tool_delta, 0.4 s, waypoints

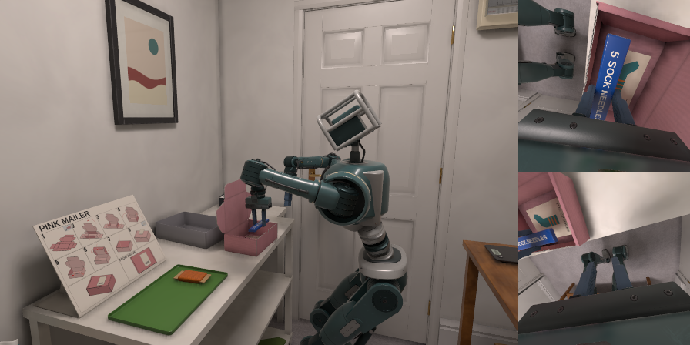R 141 422 1575, -10 97 -24, 40 26 88, 30. L 1 471 1419, 5 100 -2, -91 5 40, 31. Base. Camera 574, 0 17 99, 100 1 0

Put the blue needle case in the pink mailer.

R500500500 L501504555500500501497 B500500500
